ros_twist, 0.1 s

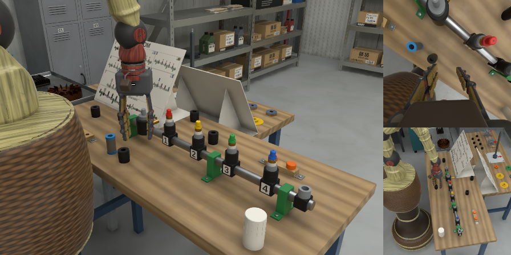R 362 32 112, -1 -1 -100, 79 -61 0, 53. Base. Camera -4 -799 558, 50 75 -43, 83 -55 0

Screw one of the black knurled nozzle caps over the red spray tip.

twist: {linear: {x: -0.074, y: 0.129, z: -0.064}, angular: {x: 0.00, y: 0.02, z: 0.26}}
gripper: {position: 0.053}
cmd_vel: {linear: {x: 0.000, y: 0.000}, angular: {z: 0.00}}
